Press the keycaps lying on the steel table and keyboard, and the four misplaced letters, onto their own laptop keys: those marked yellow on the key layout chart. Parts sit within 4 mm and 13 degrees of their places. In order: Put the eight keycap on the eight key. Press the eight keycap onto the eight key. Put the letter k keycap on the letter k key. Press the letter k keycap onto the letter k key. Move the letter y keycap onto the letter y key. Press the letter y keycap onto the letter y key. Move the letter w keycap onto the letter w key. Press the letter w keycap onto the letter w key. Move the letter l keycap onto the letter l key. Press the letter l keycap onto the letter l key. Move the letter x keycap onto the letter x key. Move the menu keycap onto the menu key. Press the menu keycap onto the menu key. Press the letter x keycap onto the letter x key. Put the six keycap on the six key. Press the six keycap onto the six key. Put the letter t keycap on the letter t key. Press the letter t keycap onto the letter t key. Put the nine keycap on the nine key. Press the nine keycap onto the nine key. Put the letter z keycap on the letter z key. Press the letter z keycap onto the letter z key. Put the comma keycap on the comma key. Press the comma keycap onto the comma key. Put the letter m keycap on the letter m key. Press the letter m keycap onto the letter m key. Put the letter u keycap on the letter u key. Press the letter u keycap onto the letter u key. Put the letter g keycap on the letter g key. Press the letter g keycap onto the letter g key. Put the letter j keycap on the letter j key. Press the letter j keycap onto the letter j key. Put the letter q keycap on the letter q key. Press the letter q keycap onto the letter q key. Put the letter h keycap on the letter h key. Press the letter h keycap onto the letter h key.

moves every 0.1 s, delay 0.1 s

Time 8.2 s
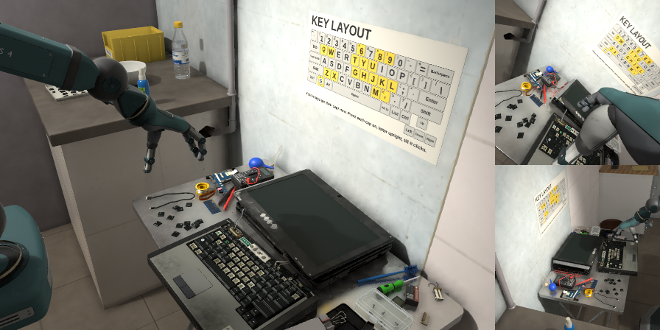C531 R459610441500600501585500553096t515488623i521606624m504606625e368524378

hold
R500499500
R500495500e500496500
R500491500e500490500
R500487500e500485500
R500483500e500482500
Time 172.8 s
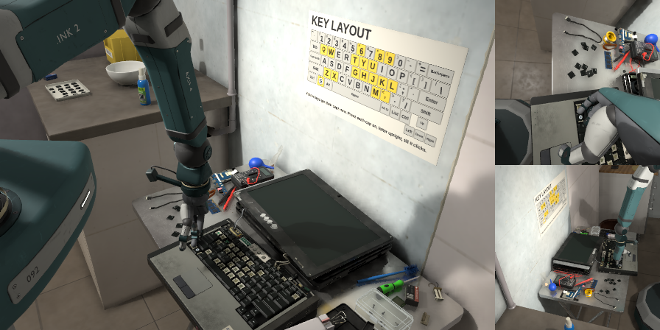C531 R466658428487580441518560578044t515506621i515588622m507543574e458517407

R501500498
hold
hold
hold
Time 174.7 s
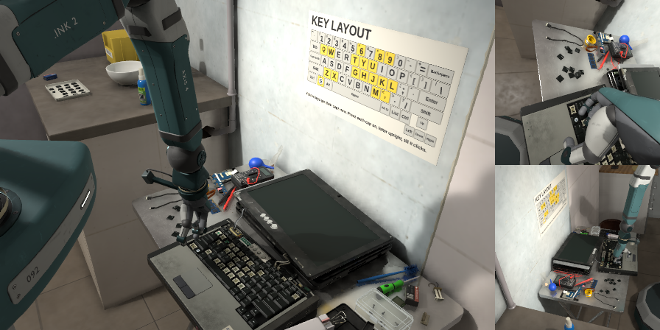C531 R467658429483590459537544582028t516517610i516576608m507543574e458513405

R504509501520518496500t501504499i501495500
R504510501521518497500i500496500
R504510502522517498500t500501500
R503510502523516499500t500501500
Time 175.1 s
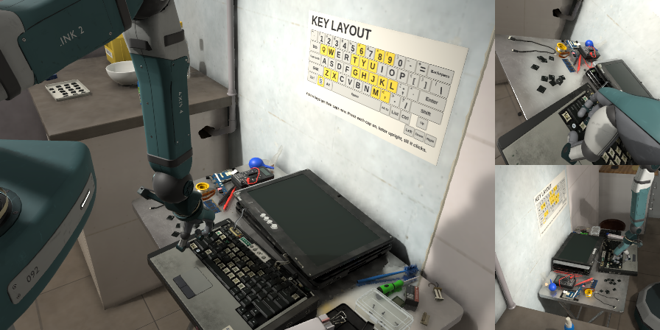C531 R468662432482598494561516577019t517522606i517569608m507543574e461518406

R503509501522514500500
R502506500513509500500t500501500i500498499m500500499
R501503499505503500500t500503500i500501500m499500500
Rt500502500i500499500m500500499
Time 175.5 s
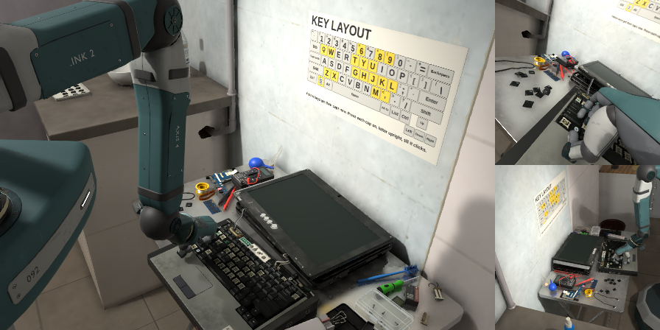C531 R470666433484596524576496565017t517524606i517567608m507543574e463530407

Ri500501500m500500501
hold
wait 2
R502502500
R504504499500501500500
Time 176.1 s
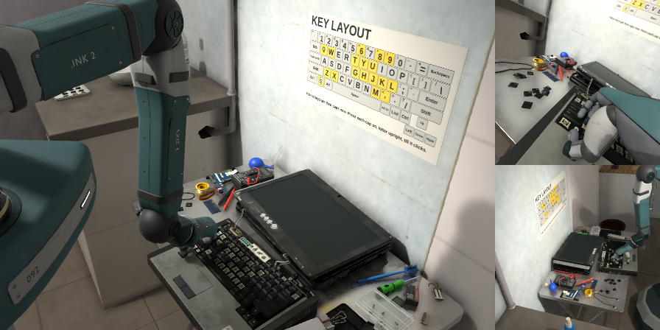C531 R470666433484595526576495565015t517526606i517568607m506543574e463531407

R503503499
R501502500
R501501501
hold
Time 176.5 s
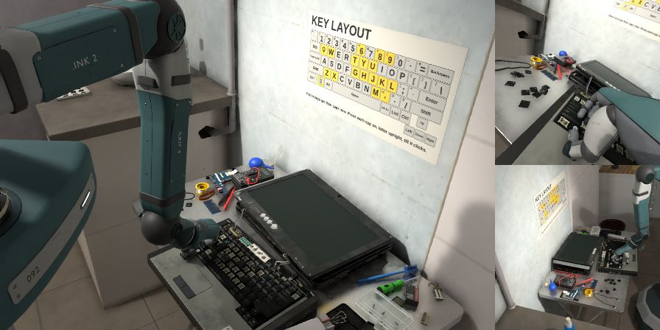C531 R471667433485595526576495564015t517526606i517568607m506543574e464532407

R502500500
R502500501
hold
R500500500
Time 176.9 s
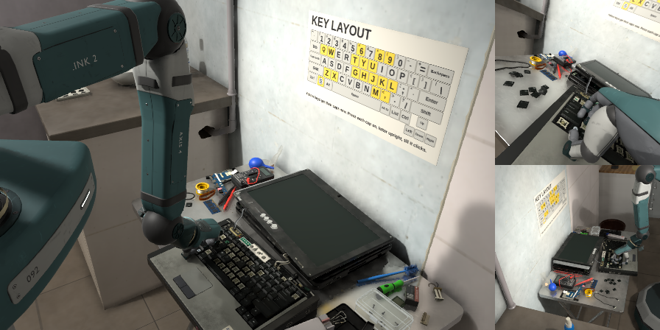C531 R472667434485595526577495564015t517526606i517568607m506543574e464532407

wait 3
R500501499
hold
R500500500
hold
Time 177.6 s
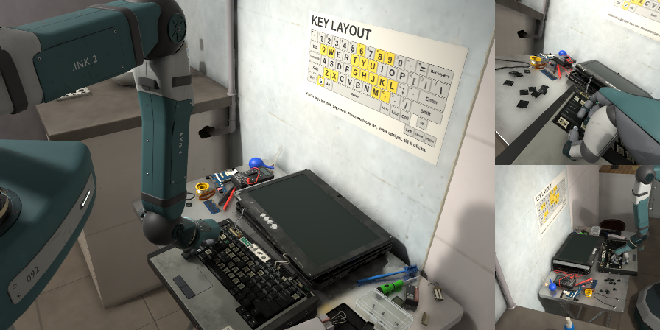C531 R472668434485595526577495564015t517526606i517568607m506543574e464532407

Rt500501500
hold
hold
hold
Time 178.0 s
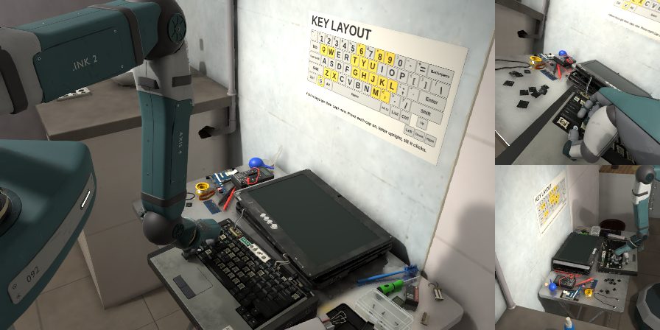C531 R471668434485595526577495564015t517526606i517568607m506543574e464532407

hold
R500499500
R500498500
hold
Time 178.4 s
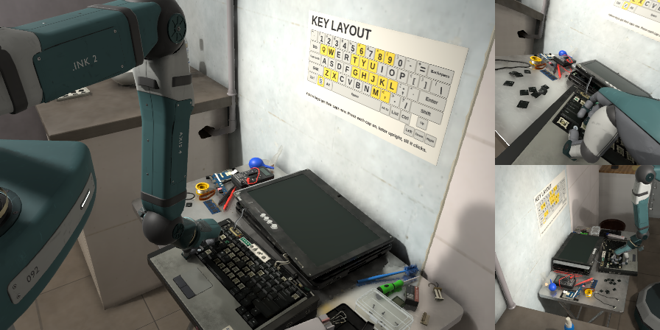C531 R471667434485595526577495564014t517526606i517568607m506543574e464532407

R500498500
hold
R501500500
hold
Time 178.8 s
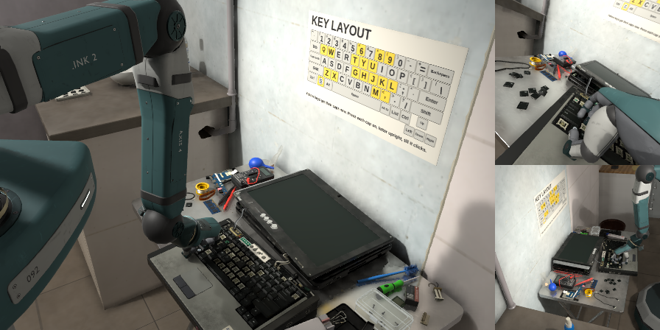C531 R471667434485595526577495564014t517526606i517568607m506543574e464531407

hold
R500501500
hold
R500501500
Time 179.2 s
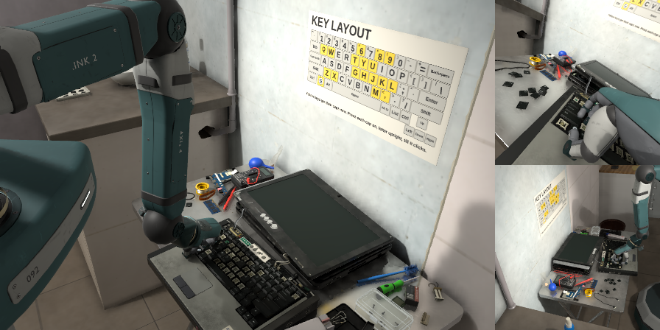C531 R472667434485595526577495564014t517526606i517568607m506543574e464532407

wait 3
Rt500499500
hold
hold
R498497498498501502500
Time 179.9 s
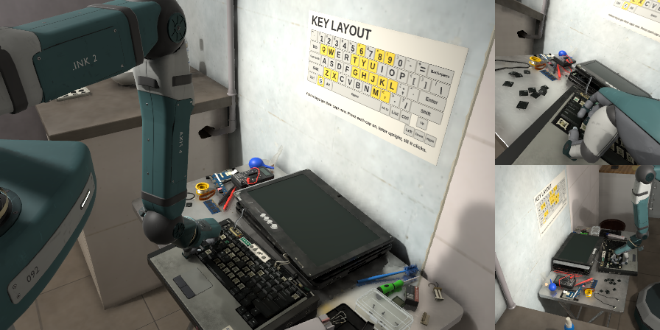C531 R472667434485595526577495564015t517526606i517568607m506543574e464532407

R495495496496501504500
R493496494494501505500
R493499494493502506500
R496500497495502504500
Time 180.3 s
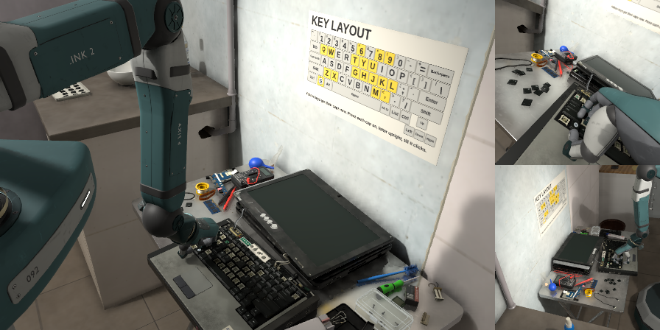C531 R469666432479596519578504563015t517526606i517568607m506543574e464528407

hold
hold
R500500499500500500500
hold
hold
R500500500
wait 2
R500501499
hold
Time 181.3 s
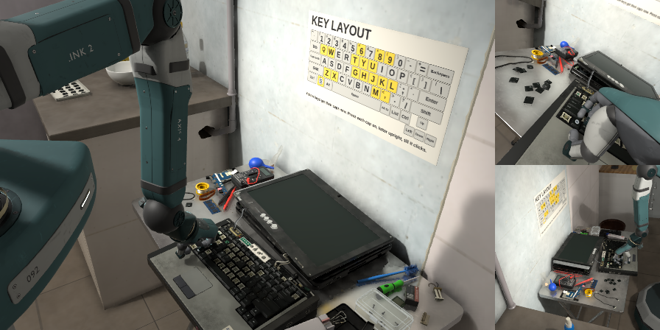C531 R468666431477596517578508562015t517526606i517568607m506543574e463527407

R500501499
hold
R500501500
R500501500
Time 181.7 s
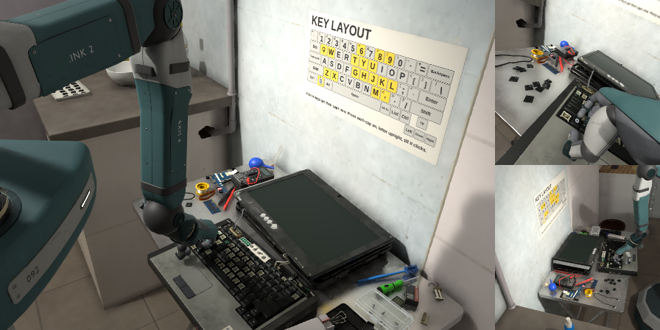C531 R468667431477596517578508562015t517526606i517568607m506543574e463527407

hold
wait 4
R500501500
hold
hold
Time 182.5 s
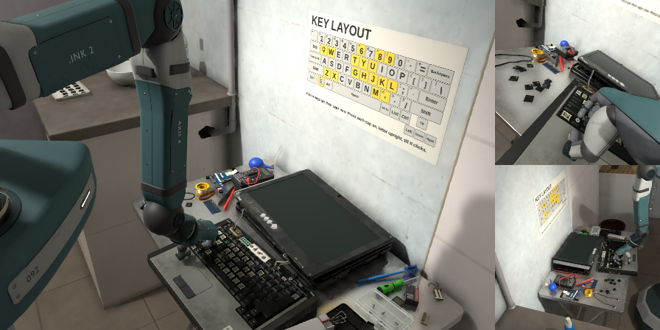C531 R468667431477596517578508562015t517526606i517568607m506543574e463528407

R500501500
hold
hold
hold
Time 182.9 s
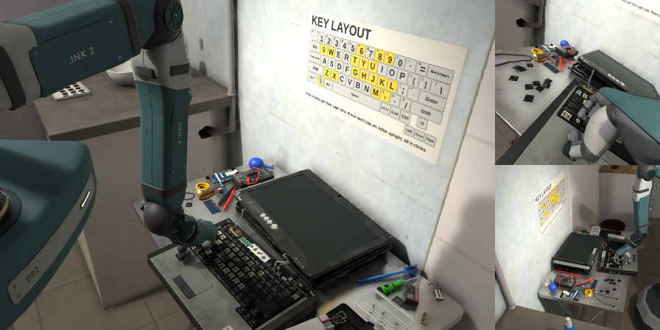C531 R468668431477596517578508562015t517526606i517568607m506543574e463528407

R500499499498496498500i499500501
R500498498496493497500
R500498499497495498500
R500499499499498499500
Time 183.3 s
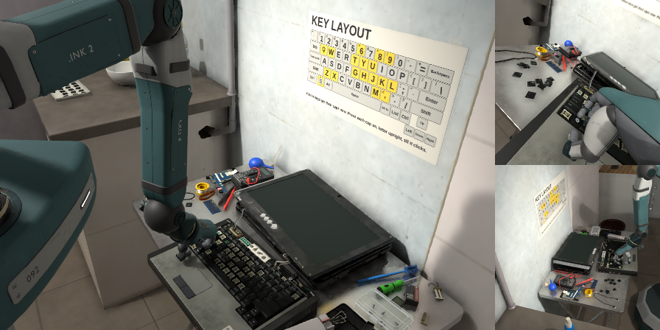C531 R469667430479597512575508566015t517526606i517568608m506543574e463527407

R499500499
R498500499
hold
R500501500
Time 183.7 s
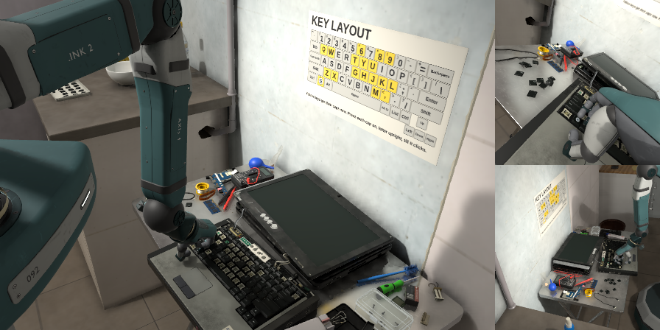C531 R468667430479597512574508567015t517526606i517568608m506543574e463526407

hold
R500501500
hold
hold
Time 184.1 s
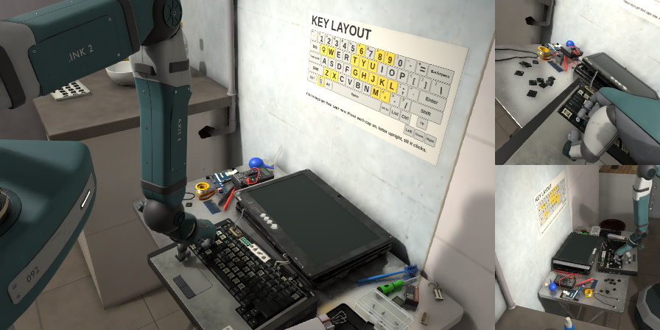C531 R468667430479597512574508567015t517526606i517568608m506543574e463527407

R501501500
Ri500501499
hold
hold
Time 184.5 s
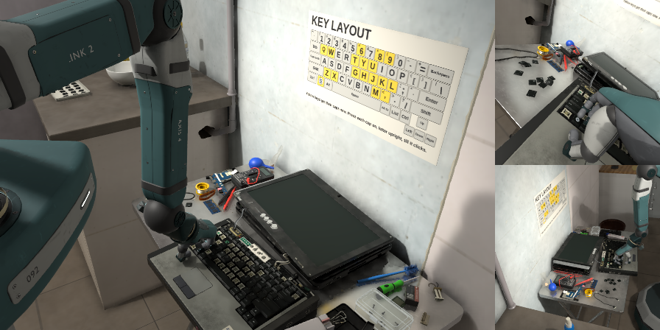C531 R469667430479597512574508567015t517526606i517567607m506543574e463527407

hold
R500499501
R501499501i499501501
R501499500
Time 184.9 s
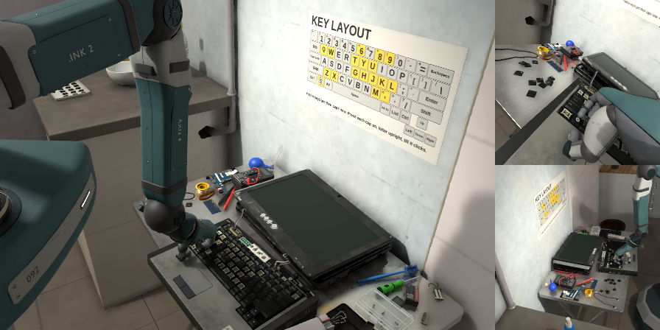C531 R469667430479597512574508567015t517526606i517568607m506543574e463527407

R500499500i500500501
R500498500
R500497500
R500496500
